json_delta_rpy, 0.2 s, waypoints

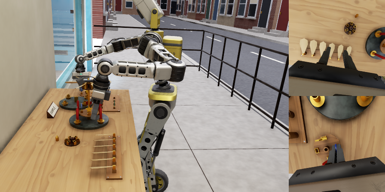R 534 -108 41, -9 19 -98, 90 44 0, 3. L 223 581 172, 21 4 -98, 18 -98 -1, 40. Base. Camera -89 1555 610, 10 -94 -33, -99 -13 5

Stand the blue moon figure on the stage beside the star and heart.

{"right": {"position": {"x": 0.1, "y": -0.1, "z": 0.0}, "grip": 0.11}, "left": {"position": {"x": 0.0, "y": 0.1, "z": -0.1}}, "base": {"forward": -0.1, "left": 0.0, "turn_left": 0.0}}
